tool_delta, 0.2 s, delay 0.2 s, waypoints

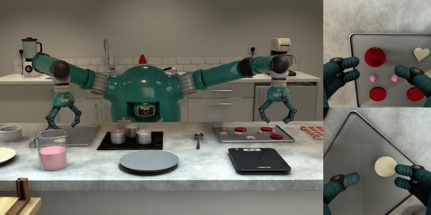R -390 384 1457, 1 100 0, -73 1 -68, 54, tips 0 -36 133, 12 35 134, -12 35 135. L 462 375 1478, 0 100 -1, -100 0 4, 54, tips 0 36 133, 12 -35 134, -12 -35 134. Base. Camera 448, 0 21 98, 100 1 0

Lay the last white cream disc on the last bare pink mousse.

R492518524499500517499t500501500i500500501m500500501 L500500500500500500499t500500500i500500500m500500500 B499500500
